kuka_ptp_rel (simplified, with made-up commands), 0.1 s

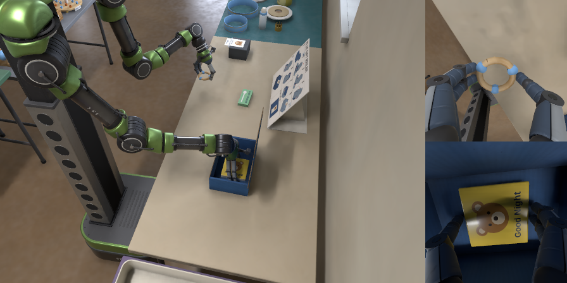R joints -18 21 56 39 -57 92, 603 3 22, 20 -3 -98, -6 -100 1, 118, tips 0 -68 146, 12 67 147, -12 67 147. L joints 55 3 96 39 -96 97, 370 517 109, -1 2 -100, 84 -55 -2, 65, tips 0 43 145, 12 -40 147, -12 -40 146. Torso joints 707. Base. Camera 672 -910 1243, -12 64 -75, 99 17 -1

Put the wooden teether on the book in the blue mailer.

R: PTP_REL {A1 0.05, A2 -0.50, A3 2.01, A4 -0.56, A5 -1.20, A6 1.05}
R: GRIP(119.3)
L: GRIP(50.5)
